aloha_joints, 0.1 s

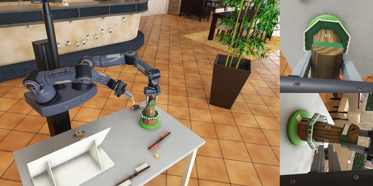R joints -38 86 36 86 41 -73 22, 432 311 194, 83 36 -43, 33 29 90, 6. L joints 43 67 71 65 99 -90 -16, 587 354 199, 0 0 -100, -55 -84 0, 51. Torso joints 582. Base. Camera 1297 -647 1018, -54 66 -52, 75 66 5
[0.749, 1.170, 1.243, 1.131, 1.733, -1.573, -0.272, 0.47, -0.659, 1.503, 0.635, 1.501, 0.717, -1.266, 0.390, 0.06, 0.582, 0.000, 0.000, 0.000]

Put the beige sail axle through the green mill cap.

[0.751, 1.172, 1.242, 1.134, 1.733, -1.569, -0.272, 0.38, -0.765, 1.585, 0.600, 1.328, 0.664, -1.300, 0.372, 0.00, 0.582, 0.000, 0.000, 0.000]
